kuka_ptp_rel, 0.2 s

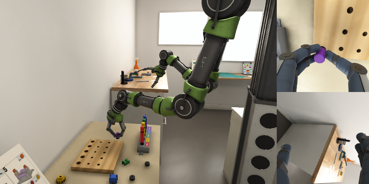R joints 18 3 121 0 -107 0, 569 -374 320, 80 -25 -54, 52 -16 84, 126, tips 0 -75 146, 12 74 147, -12 74 147. L joints -15 9 81 -22 -59 -140, 559 127 83, -5 -2 -100, 95 32 -6, 8, tips 0 11 143, 12 -13 145, -12 -14 146. Torso joints 755. Base. Camera 73 889 594, 40 -87 -28, -91 -42 0

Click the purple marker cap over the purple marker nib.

L: PTP_REL {A1 -3.23, A2 -0.12, A3 6.53, A4 -0.60, A5 -7.16, A6 0.60}
L: GRIP(0.0)
